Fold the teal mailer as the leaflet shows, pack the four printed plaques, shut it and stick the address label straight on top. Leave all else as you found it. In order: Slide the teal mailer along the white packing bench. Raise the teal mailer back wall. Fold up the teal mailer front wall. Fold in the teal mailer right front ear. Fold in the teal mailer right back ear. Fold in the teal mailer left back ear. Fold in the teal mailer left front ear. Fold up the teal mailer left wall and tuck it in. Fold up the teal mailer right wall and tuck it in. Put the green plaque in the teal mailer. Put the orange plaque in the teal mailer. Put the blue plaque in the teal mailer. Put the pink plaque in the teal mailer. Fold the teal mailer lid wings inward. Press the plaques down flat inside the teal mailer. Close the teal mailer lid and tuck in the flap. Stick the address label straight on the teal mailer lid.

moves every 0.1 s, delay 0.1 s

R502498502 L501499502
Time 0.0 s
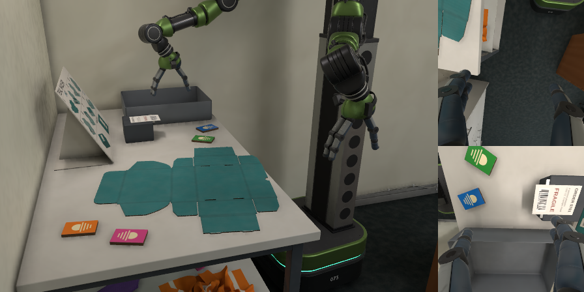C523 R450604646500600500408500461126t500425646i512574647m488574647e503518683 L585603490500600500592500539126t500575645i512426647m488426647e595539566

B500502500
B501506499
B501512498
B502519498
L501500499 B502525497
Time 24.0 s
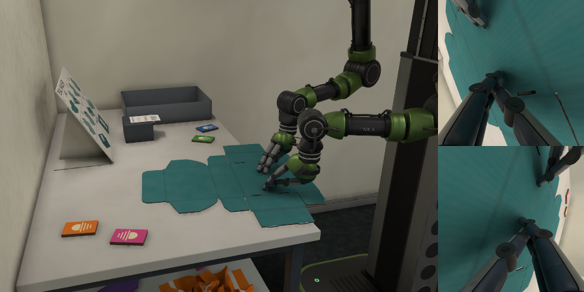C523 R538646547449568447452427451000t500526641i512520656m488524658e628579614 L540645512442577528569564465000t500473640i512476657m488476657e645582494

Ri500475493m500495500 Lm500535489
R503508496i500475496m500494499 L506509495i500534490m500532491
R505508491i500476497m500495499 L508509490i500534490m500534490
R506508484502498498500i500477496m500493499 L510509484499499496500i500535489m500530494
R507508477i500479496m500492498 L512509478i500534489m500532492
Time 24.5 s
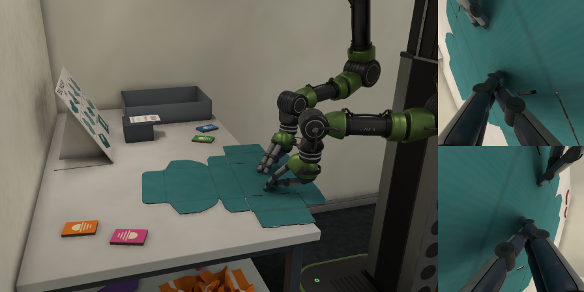C523 R539646546449568447452427451000t500524642i512522658m488526658e628579614 L541645511442577528568564466000t500475641i512478657m488479656e646582494

R507508471503497498500t500510492i500474494m500492498 L514510472499498497500i500533489m500529494
R509507466503497498500t500511492i500472494m500492497 L516510467499498497500m500528494
R510508462503496498500i500470493 L517510464499497497500t500494496i500534490m500528494
R511508460502496498500t500512492i500469493m500495498 L517509462499497496500m500526494
R512508460502496498500i500469489m500489497 L518509461499497496500i500533491m500528494
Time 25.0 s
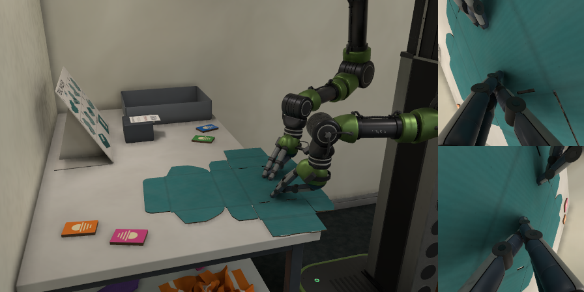C523 R542646534451568446454427449000t500523642i512522657m488523656e621580613 L546645499441576526569564468000t500476642i512478657m488477658e652581496

R512508459502496498500t500510493i500468488m500486497 L518510460499497496500t500494495i500532492m500529493
R512508459503496498500i500467487m500491499 L518510460499497497500t500492494i500531492
R512509460503496498500t500508494i500468487 L517510460499496497500i500531493m500530493
R512509461503496498500i500469488m500492500 L517509460t500491494m500532489
R513509462t500508494i500470489 L516509460499496496500i500531493m500533488
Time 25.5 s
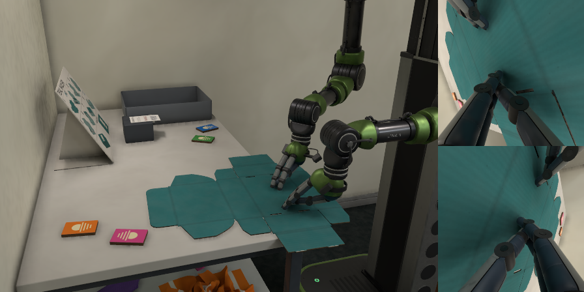C523 R546646517454568443457427447000t500525641i512518655m488523656e613582607 L552645483440576524571565471000t500476641i512477658m488477658e654581500

R512509464503497498500i500472491m500489499 L516509462499496496500t500490493i500529494m500535488
R511509467503497498500t500509494i500473492m500491500 L515510465499496496500t500491494i500531493m500537487
R509509472503497498500i500475493 L513510470t500492494i500532491m500538487
R508509477503497498500i500476494 L511510476499497497500i500534489m500533490
R506509483t500508495i500476496 L508510483t500493495m500536489
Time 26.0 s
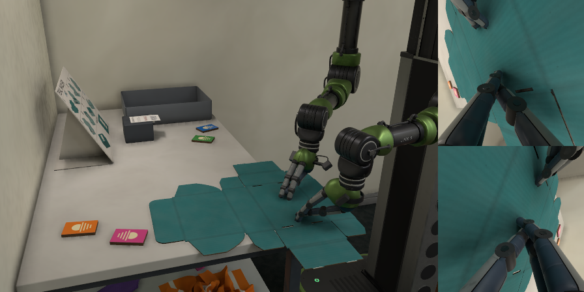C523 R550646504456568442458427446000t500525641i512518655m488525658e608582600 L557645470440577522572564473000t500475641i512477658m488480656e653581502

Rt500507495i500478497m500492499 Lt500492494i500533489m500532491
Ri500478496 L504510494t500491493i500533489m500533491
R500509496i500478496m500490498 Lt500492494i500533489m500532492
Rt500509494i500477495m500495499 Lt500491494i500533490m500530493
Rt500510493i500475494 Li500533491m500530492
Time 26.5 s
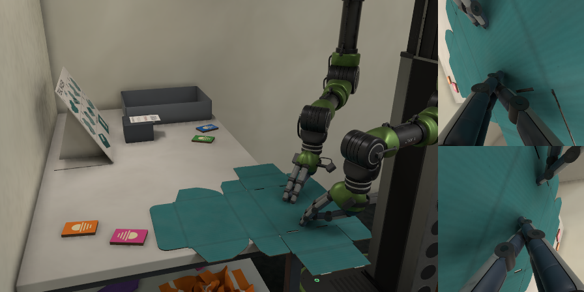C523 R551646502457569441459427445000t500524642i512521658m488523657e607582599 L558645467439576521572565474000t500476641i512479657m488479657e653581503

Ri500473494m500495500 Li500531492m500529493
R499509497t500509493i500472493 L501510499t500492494
R499509498t500510493i500472489 L501510500i500531493m500530493 B500502500
R498509500i500471489m500497500 L500510502500500496500m500528494 B500503500
R499509502i500473489 L499510503t500491493m500530490 B500504500
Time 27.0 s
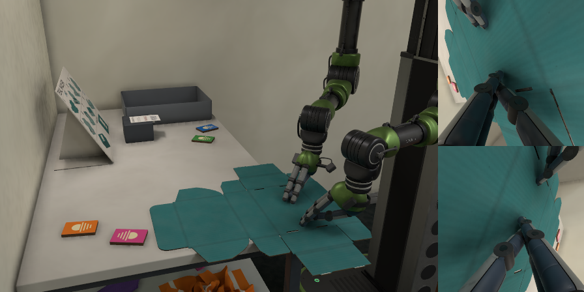C523 R551646501457568441459427445000t500524642i512519657m488525658e608582598 L559645466439577520572564474000t500477642i512478658m488478658e653581502

R499509504i500472490m500495500 L499510504t500489493i500537489m500532489 B500505500
R500509507t500509493i500473490m500493500 L499510506t500489492i500537488m500532489 B500507500
R500509508i500474491 L499511507i500538487m500535488 B501508500
R500509509i500476491 L499511508t500491493i500537487m500536488 B501509500
R499509510t500508494i500477493m500492499 L499511508i500537486 B500510500
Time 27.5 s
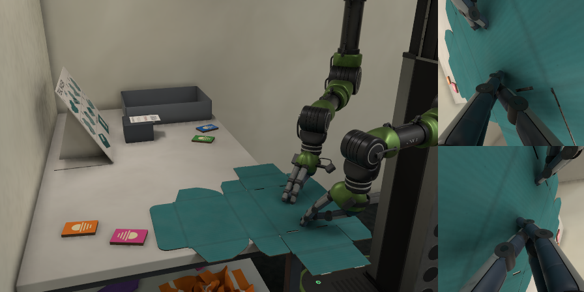C523 R551646500457569441459427445000t500525641i512517654m488527658e609582597 L558645466439577521572564474000t500476642i512480657m488481656e655580498

R499509512i500478494m500492498 L499511510t500489492i500538486m500535489 B500511500
R499509513t500509494i500477497m500493498 L500511511m500534490 B500512500
R498509514m500492498 L500511512t500489493m500533491 B501513501
R498509514t500508494i500477496 L499511513t500491494i500537487m500531491 B501514501
R496509514i500479492m500491497 L498511514i500537488 B501514500
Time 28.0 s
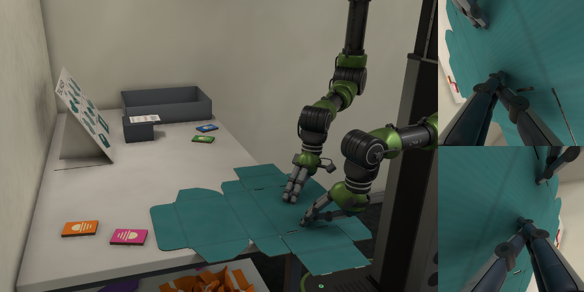C523 R551646500458569441459427445000t500525641i512520657m488524657e614582594 L559645466439577521572564474000t500477642i512481657m488481657e658580491

R495509514m500491498 L498511515m500531490 B500515500
R495509516i500478492 L498511516t500490493i500536489m500532489 B501516500
R496508517t500508494i500477492m500492500 L498511517i500536489 B501516500
R497508518 L497511517 B501516500
R497508518t500509494 L497511517m500532490 B500516500
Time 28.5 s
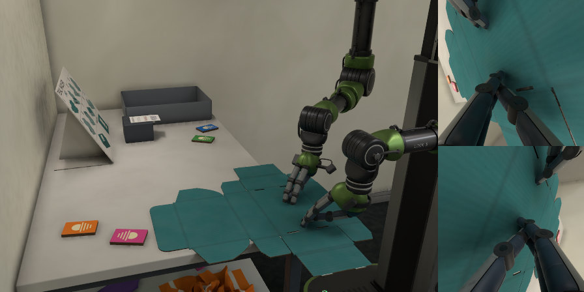C523 R551646500457569441459427445000t500526640i512518655m488523657e619581590 L559645465439577521572564474000t500476642i512480657m488481657e662580480

R497508519t500510493m500489499 L497511517t500491493i500536488 B500517500
R497509519t500508494i500478494m500490500 L497511517i500536487m500532491 B501517500
R497508519t500507495i500477497m500491499 L498511518t500491494i500534488 B501517500
R497508519 L498511517t500490493m500531492 B501517500
R497509519 L498511517m500531492 B501517500
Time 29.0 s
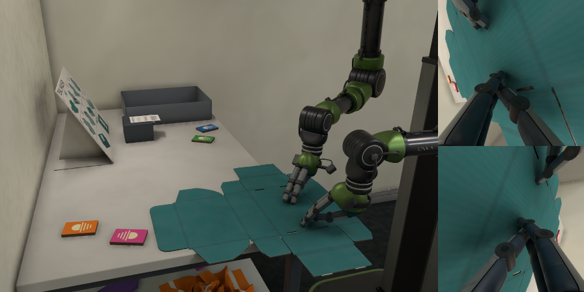C523 R551646500457569441459427445000t500525641i512519656m488524658e626581584 L559644465439576521572564474000t500477642i512481657m488481657e664580469

R496509517t500509494i500479496 L497511517m500531492 B501516500
R495509516i500479492 L497511516i500533489m500529493 B500516500
R495509515t500510493 L497511516i500533490m500530491 B501516501
R496509515t500508494i500474490m500491500 L498511516m500531490 B501515500
R497509515 L498511514i500533491m500532489 B501514500
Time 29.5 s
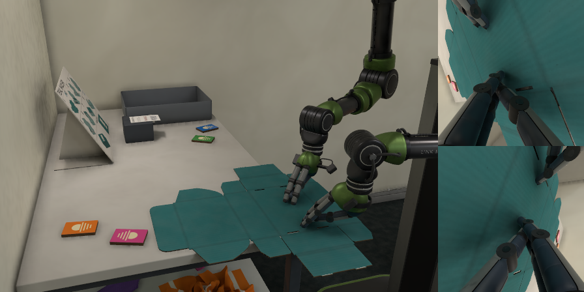C523 R551646499457569441459427445000t500525641i512518655m488524657e632580577 L559645465439576521572565474000t500477642i512481657m488480657e665580458

R498509515t500508494i500476492 L498511514i500532491 B500514500
R498509515t500509493m500493499 L498511513 B500513500
R499509514i500477493 L499511512i500533490m500531490 B500512500
R499509513t500508494i500476496 L499511511i500533489m500531491 B501511500
R499508512t500509494m500491498 L500511510 B501510500
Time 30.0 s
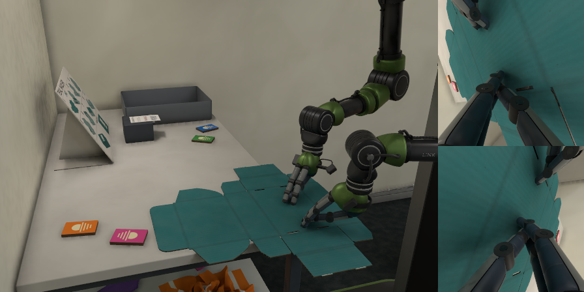C523 R551646499457569441459427445000t500526641i512518655m488525658e637579570 L559645465439576521572565474000t500477642i512481657m488481657e665581450

R499509510i500475496m500490498 L500511509i500534488m500530492 B500509500
R498509508t500509494i500474494 L500511507 B500508500
R498509506t500508494i500474494m500491499 L501511506i500533488 B501507500
R498509504t500507495i500478491m500490499 L501512505m500530491 B501506500
R498509503i500477491m500491499 L501512504 B500505500
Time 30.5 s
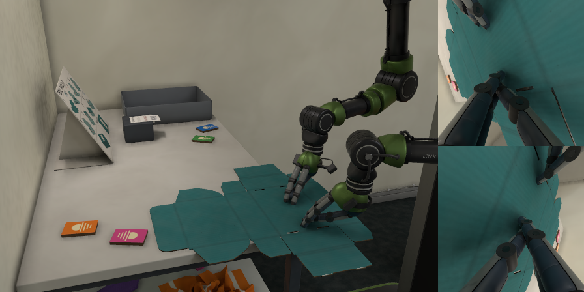C523 R551646500457569441459427445000t500524642i512520657m488522657e641579565 L559644465439576521572565475000t500477642i512482656m488481657e664581445

R499509502t500509493i500477491m500492500 L501511502i500534489m500531490 B500503500
Ri500476492 L502512501i500533490m500531489 B500502500
Rt500509493i500476497m500491499 Li500532490
Rm500494499 Li500531491m500530489
Rt500511492i500477496m500494499 Lm500531489
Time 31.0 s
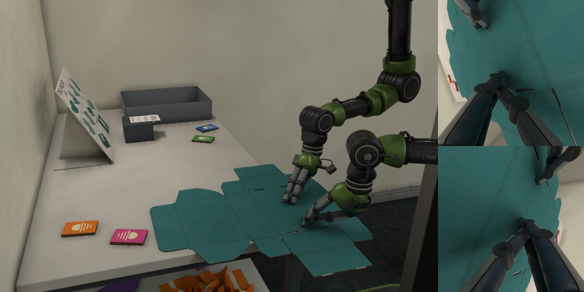C523 R551646500457569441459427445000t500524641i512520657m488525658e641579564 L558644465439576521572565475000t500477642i512482657m488482656e664581444

Ri500477491m500492498 Lm500530490
Rt500512492i500475491 Li500531490m500530491
Rt500510493i500474490m500495498
Rt500508494i500469488m500490498 Li500531489m500529492
Ri500473491 Lm500528493
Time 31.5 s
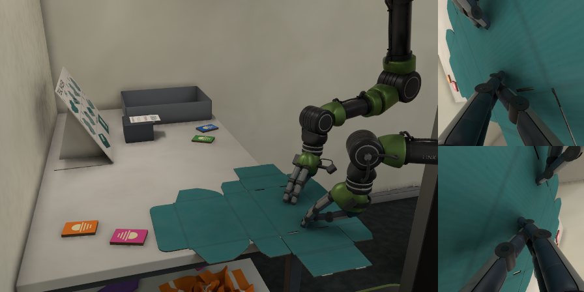C523 R551646500457569441459427445000t500526640i512519655m488524657e641579564 L558644465439576521572565475000t500477642i512482657m488482656e664581444

Ri500475491m500487498
Rt500508494i500476492m500491499 Li500531489m500527493
Rt500509494m500488499 Li500531490m500528492
Rt500508494m500491500 Li500530491
Rt500508495i500476493m500490500 Lm500528491
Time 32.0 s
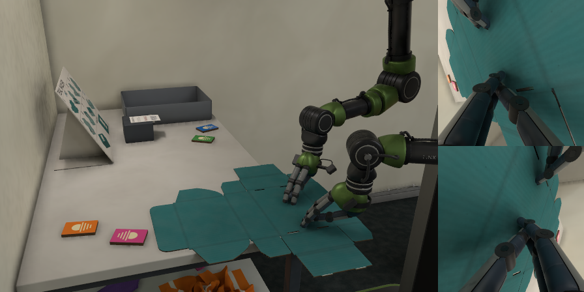C523 R551646499457569441459427445000t500526641i512519655m488524657e641579564 L558644465439576521572565475000t500477642i512482656m488481657e664581444

R499501499500500500500t500507495i500475496m500490499 L498497499500500500500i500529492m500529490
Rm500494499 L497490497m500528490
R499503499t500507494 L492484490501502501500i500521495m500519494
R499505499t500509493i500478491m500493498 L484482478502506502500i500504499m500503498
R500506499t500511492i500480492m500493498 L474485465502509504500i500500499m500500499
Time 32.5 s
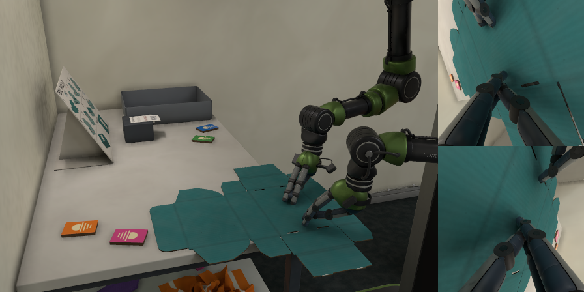C523 R551645499457568440460426446000t500523642i512516656m488524658e642579564 L556640462438575523570566474000t500477642i512483657m488485655e664581445

R500507500t500513491i500483493m500493498 L465490453503511506500i500499499m500501499
Ri500480493m500493497 L459494446503513507500t500490493i500502498m500502500
Rt500511492i500479497 L457497442504514508500i500505498
Rt500508494m500496497 L455499442503513508500t500492494i500504499m500504501
Ri500479493m500494498 L453504445503510507500t500493495i500504500m500504500
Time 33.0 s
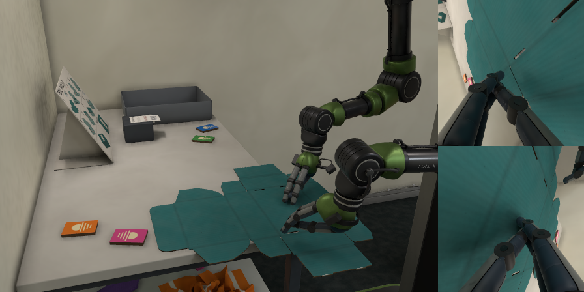C523 R551646500457568440460426446000t500525641i512520657m488522656e642579564 L539637441437567540557575466000t500474640i512480655m488480656e648582445

Ri500479492 L450509450503507506500i500504500
Rt500509494i500479491 L450516456503505506500m500504499
Rt500509494i500477492 L455524466502503505500i500504500m500505498
Rt500508494i500478493m500494500 L465534478501502503500t500493495i500504501m500504498
Rt500507495i500478493 L475538494
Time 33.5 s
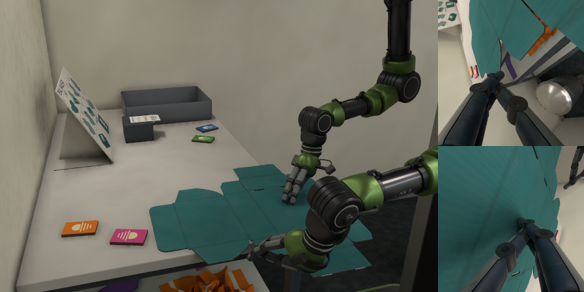C523 R550646499457568440460426446000t500526640i512518655m488523656e641579564 L519645423435559548548581465000t500474641i512479657m488481655e624577435

Rm500494500 L482536510500500501500m500504499
Rm500492500 L485526522500500501500i500505499
Rm500493500 L485511529501501502500i500504499m500504500
Ri500478492m500494500 L486496529503503505500i500504498m500504501
Rm500495500 L487482523507507509500m500504501
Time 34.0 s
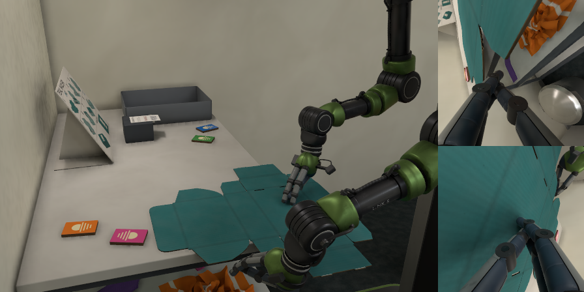C523 R550646499457568440460426446000t500526641i512517654m488524657e641579564 L511654431435556550545583466000t500474641i512479657m488481656e615574434

Rt500508494 L490473518512512513500i500505498m500504501
Rt500507494i500481494 L491466515515518515500i500504499m500504500
Ri500480494m500494499 L495463517517523516500i500504500m500504499
Rt500507495i500479494 L502461519518527515500m500504499
Rt500510493i500484497m500494498 L513464524516529512500m500503498
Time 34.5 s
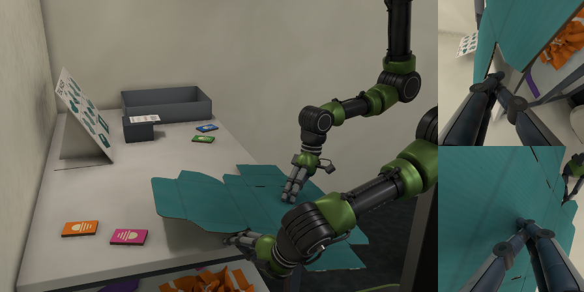C523 R550645499456567440460426446000t500526640i512517654m488525658e642579564 L508640439443530577519595477000t500475641i512481656m488480657e610571430

Rt500509494i500492499m500493498 L525469528512531508500m500504498
Rt500508494i500491498m500493498 L535479533506533504500i500504499
Rt500507495m500490498 L541489535500534501500i500505499m500504499
Rt500506495i500488497m500488498 L541499536492532499500i500503499m500504500
Ri500487497m500483498 L537508536483528497500i500503499
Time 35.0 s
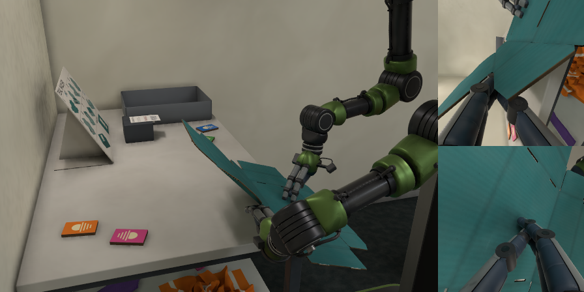C523 R551645499456567440461425446000t500528640i512519654m488527656e642578565 L523631452483521596503598479000t500474641i512480656m488481655e606569430

Ri500486497m500485499 L533512535476521496500i500504498
Rt500507494i500485496m500484499 L528510530470512494500t500492494i500504499m500504501
Rt500508494i500483495m500488499 L526507525468503492500t500493495
Ri500488497m500494499 L524503519470496491500t500492494m500506500
Rt500509494i500488497m500495499 L519501513475494492500i500504501m500504499
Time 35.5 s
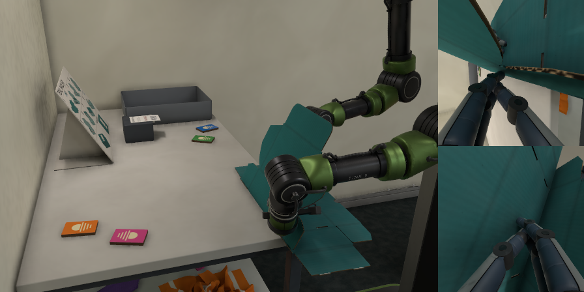C523 R550646499457567440460426446000t500526640i512517654m488524657e642579564 L535635464503557582506582443000t500474641i512481655m488478657e617575441

Ri500486500 L513501508483495495500
R501504500t500508495i500484500m500494498 L508502505491497497500i500504501m500504498
Rt500507495i500481498m500494499 Li500505500m500504498
Rt500507495i500481493 L503503502498499499500i500504499
Rt500506495i500480492m500495500 Lm500504499
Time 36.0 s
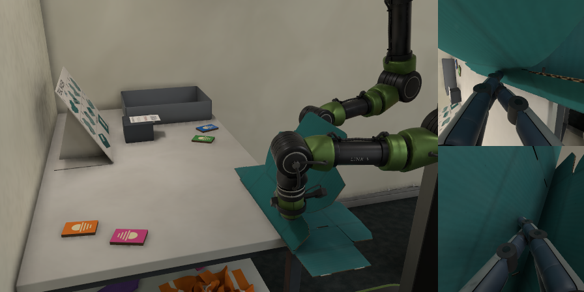C523 R551646500457568440460426446000t500525641i512519657m488523656e642579564 L538635466502568573513572432000t500474641i512478657m488481655e620577444

Rt500507495i500480492m500495500 Lm500504500
Rt500508495i500479493m500495500 Lt500492494i500506498
Ri500479493m500494500 L501502499500500501500t500491494m500504500
Ri500479493m500495500 L495503492504501503500i500505498
Rt500507495m500495500 L488503482508502506500t500493495
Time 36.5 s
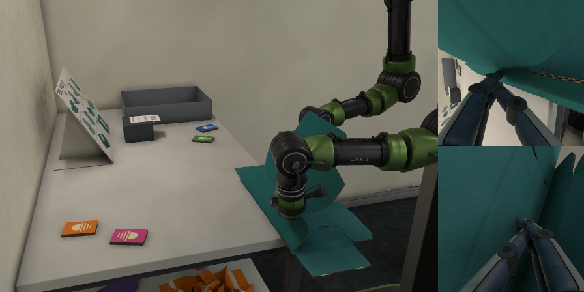C523 R550646499457568440460426446000t500526641i512517654m488525657e641579564 L537635465502567574512573433000t500473640i512478656m488479656e620577443

L479505470510500509500t500496497i500506499m500506498
R501503500 L475508461509497509500m500505499
R502498501t500507494i500479493m500495499 L478509453504493507500t500494495i500505500m500504499
R504491502501502500500t500507495 L485509448499489504500i500504501m500504499
R514486506499507502500m500495498 L495506441495487501500
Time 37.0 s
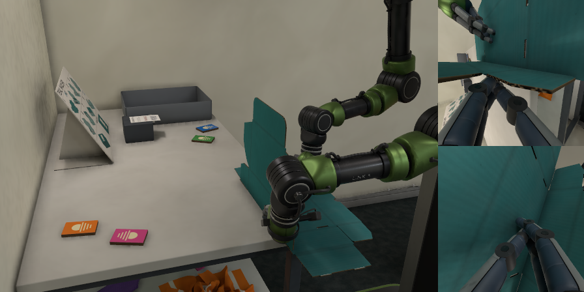C523 R550645499457568441459427446000t500526641i512514653m488524657e642579564 L528638449492559580508581442000t500474640i512479656m488480655e614574436

R525484511497512504500t500508494i500495497m500495499 L505503437495487500500t500492495
R533488514496516506500t500508494i500499498m500494499 L512499446495489500500i500504499m500504500
R534494515495517506500i500500498m500495500 L516498461496492500500t500492494i500503499
R533498515495518507500 L516497473496494499500t500494496i500504499m500504501
R532500515495517506500t500507495i500499499 L516497479496495499500t500494495i500505498m500504500
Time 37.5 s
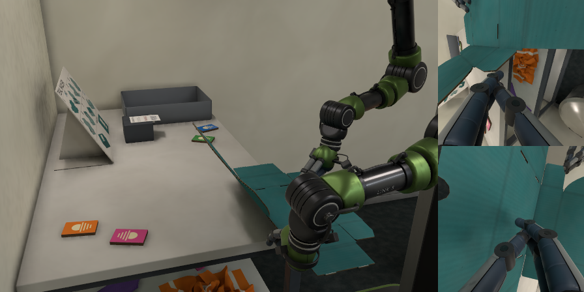C523 R562640504440561449454421459000t500527640i512515651m488525657e653572579 L532638428480564574517577439000t500474641i512479656m488479656e618575432

R532501515495516506500t500508495 L520496487496496499500t500493494i500504498m500504499
R533502514495514505500i500498500m500494499 L526495496495497498500t500493494i500504499m500503499
R534503514495513505500t500507495i500498501 L530494502495498498500t500492494m500504499
R534504514496512505500t500506496m500494498 L532494505495498498500t500491494i500504500m500504499
R531508513496509505500i500498500m500493498 L530494509495498499500t500492494i500504501m500504498
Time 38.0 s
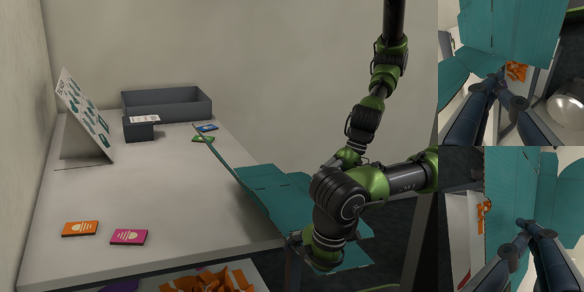C523 R576641511425553460454415474000t500527640i512517652m488525657e641565602 L542636425478569569522572434000t500474640i512480656m488480656e628579436

R529511510497506504500 L528494513495498498500t500491494
R528514509497504504500m500494500 L526495516496498498500t500493495i500504500
R527516508498502504500i500498499m500494500 L525495518496498498500m500504499
R520526506497501506500 L519497531494497498500t500494495i500504499m500504500
R510537502495501508500m500493500 L511498547493496497500t500493495i500505498
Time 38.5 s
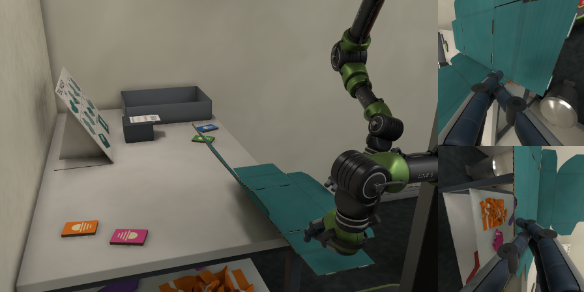C523 R587648514420546462459411480000t500527640i512516652m488525656e607565605 L553635433477575562526566430000t500474640i512478657m488481655e641581442

R494538498495501508500i500498499 L503501562493495497500i500504498
R481529494497501506500m500493499 L496504569493494497500t500492494i500504498m500504501
R477516494m500493499 L492507572494492497500t500494495i500504499
R480507495500500501500 L490510571495490497500t500493495m500504500
R487502497m500494499 L489513566496489498500t500494495i500504500m500504499
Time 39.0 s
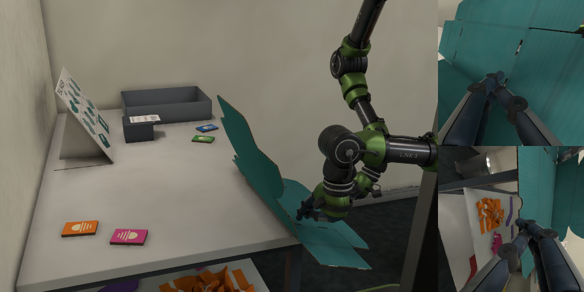C523 R581659513416537461466407484000t500527640i512516651m488525657e615569599 L552637461475582551537557426000t500474640i512480655m488479657e645582446

Rm500493498 L489515559496489498500t500493495i500504501
R498499499m500494498 L492517543498492499500t500492494m500504499
R500498498m500493499 L495519527499495499500i500504501m500504498
R501491496 L498519513
R502482494 L499517505i500504499m500504499
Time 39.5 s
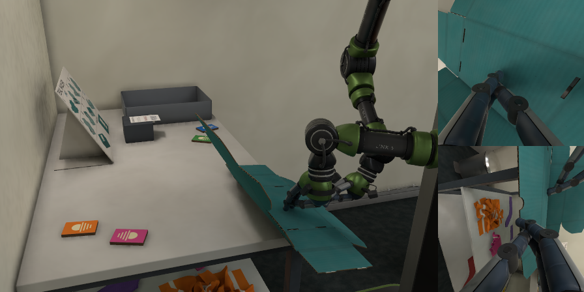C523 R579658512416537461466407484000t500528639i512516651m488526656e619569600 L548643478471585544546553429000t500474640i512477657m488481655e641581448

R500469492m500492500 Li500504499
R496459491i500499500 L502510500t500491494i500505498m500504500
R485456489500500499500i500499500 Lt500492494i500508498m500505501
R474458488501500498500m500494500 Lt500494495i500511497
R466468489502500495500i500499500
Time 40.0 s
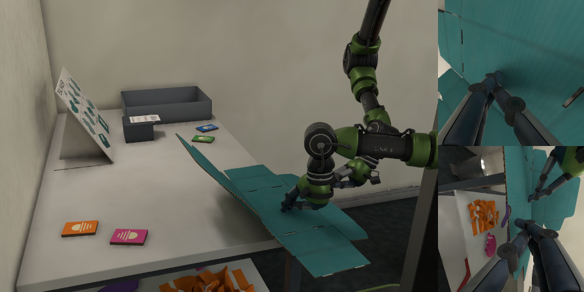C523 R576643509416539461465408484000t500527640i512515651m488525657e628566604 L548644479469584546545555430000t500473640i512477656m488478656e641581448

R462478489503500493500 Li500507498m500509499
R463490490504500491500i500499500m500494499 Lt500492494i500506499m500508498
R467497491504500491500 Lt500493495i500506500m500510498
R477501494504499492500 Lt500493495m500512497
R487502497t500505496m500494498 Li500507500m500513497
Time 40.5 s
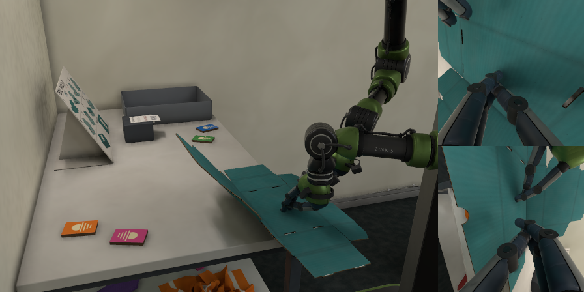C523 R562638505422551464454414479000t500527640i512515651m488525657e646571588 L548644479469583546545555430000t500473640i512477656m488478656e641581448

R494501499501500497500 Lt500492494i500508500m500515497
Rt500506496i500499499m500494498 Li500509499m500516496
Rm500494499 Li500510498m500517496
R500500500m500493499 Lt500493494i500512497m500519496
Rt500504497m500493500 Li500513497m500510499
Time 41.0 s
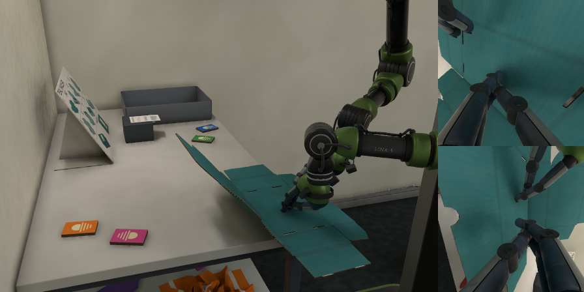C523 R560638505423553464452415478000t500528639i512515650m488524656e647572585 L547644479470583546545555430000t500473640i512479656m488479656e641581448

Lt500492494i500514497m500507499
Rt500505497m500493500 Li500515496m500508498
Rt500506496m500493500 Li500517496m500510498
R499501500i500499500m500494499 Lt500493495i500518495m500512497
Rm500493499 Li500520495m500509498
Rt500505496 Li500521495m500506498
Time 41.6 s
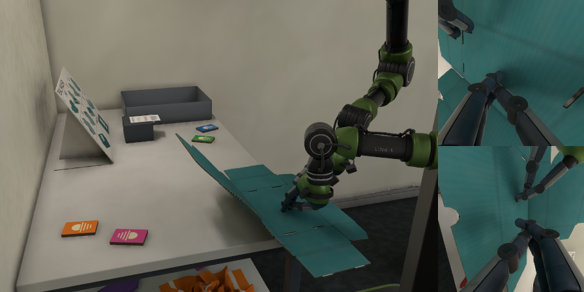C523 R560638505423553464452415478000t500528640i512515650m488525657e647572585 L547644479469583546545555430000t500473640i512479655m488479655e641581448

Rm500492498 Lt500493496i500509498m500505499
Rm500494498 Li500506498
Rt500506496m500494498 Lt500495496i500508498m500505500
Rm500494499 L503508500t500496497i500507499
Rm500493500 Li500507499
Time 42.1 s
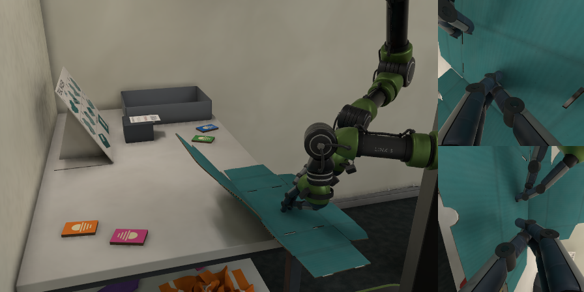C523 R560638504423553464452415478000t500528639i512515650m488524655e647572585 L548644479470583546545555430000t500472639i512477655m488477655e641581448

Lt500495497i500506500m500507499
Rm500493500 Lm500508499
Rm500493499 Li500506500m500510498
Rm500493499 Lt500496497i500507500m500511498
Rt500505496m500492498 Li500508499m500513497
Rm500494499 Li500510499m500508499
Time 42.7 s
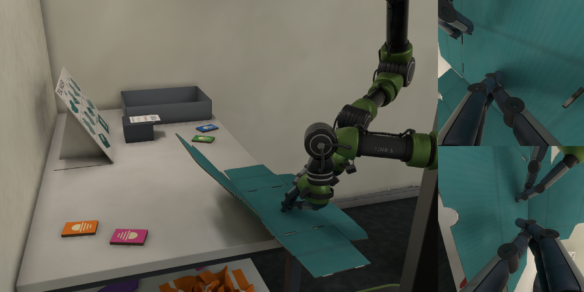C523 R560638505423553464452415478000t500528639i512516650m488524656e647572585 L548644479470584546545555430000t500473640i512477656m488478655e641581448

Rm500494499 Lt500495496i500511498m500506499
Rt500506496 Li500512497m500505500
R505501503 Li500514497
R515503509500498500500 L503509500i500515496
R528505517500497500500t500505496m500493500 Lt500494496i500517497m500506500
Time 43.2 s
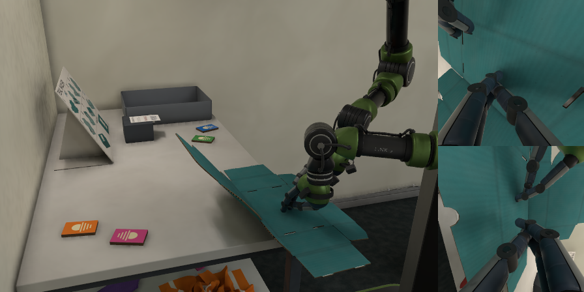C523 R561639505423553464452415478000t500528639i512515650m488524656e647571587 L548644479470584546545555430000t500473640i512478656m488478656e641581448

R540508524500496500500 L503510500i500518497m500508499
R546510527500496500500t500505497m500493500 Li500510499m500509499
R544513526500496501500t500506496m500493499 L503511500t500494496i500511498m500510498
R539515523499496502500i500499500m500494499 Li500512498m500511498
R529521517498497503500t500505497m500493499 Lt500495496i500514497m500513497
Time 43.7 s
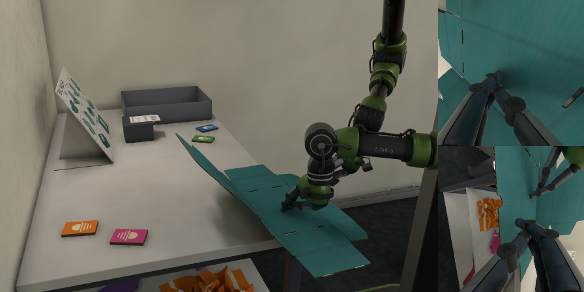C523 R578643515425553460454415475000t500528640i512515650m488525657e639562607 L548644479469583546545555430000t500473640i512478656m488478656e641581448

R521527512497498504500m500494499 Li500515496m500514497
R510532506497499506500m500492498 Li500517496m500516496
R501536501496500507500m500494498 Lt500494496i500518496m500517496
R490532495496500507500m500494498 Li500510498m500518496
R482524492497500505500m500494499 Li500506499m500509498
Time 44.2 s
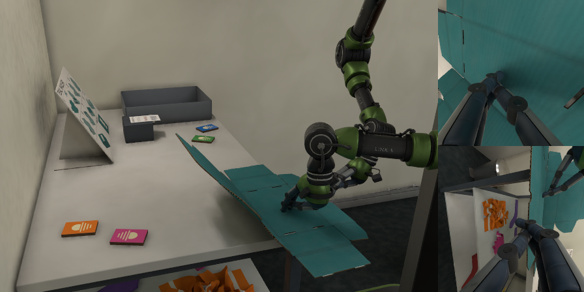C523 R584655518422544456462410478000t500528639i512516651m488524655e616564607 L547644479469583546545556430000t500473640i512479655m488479655e641581448

R477514490498500504500 Li500505500m500505499
R475503489498500503500m500494500 Lt500496497m500507498
R476491488498500503500 Lt500495497i500507500m500509498
R482477488m500493500 Lt500496497i500509499m500509499
R489466490m500494501 Lt500495497i500511498m500507500
